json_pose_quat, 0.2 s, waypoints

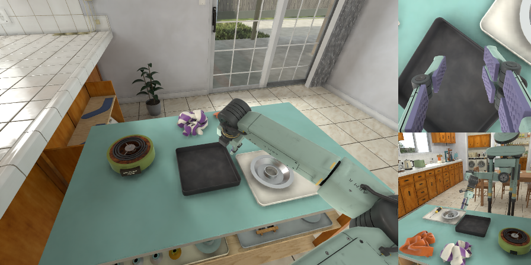R 669 -334 149, 39 -26 -88, -86 -45 -25, 46. Base. Head -22 40. Camera 235 -32 643, 71 -29 -64, -37 -93 0
{"arm": {"position": [0.669, -0.334, 0.149], "rotation": [0.002, 0.816, -0.525, 0.241], "gripper": 0.046}, "base": [0.000, 0.000, 0.000], "head": [-0.383, 0.698]}

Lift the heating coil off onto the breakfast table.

{"arm": {"position": [0.701, -0.278, 0.148], "rotation": [-0.010, 0.768, -0.599, 0.226]}}
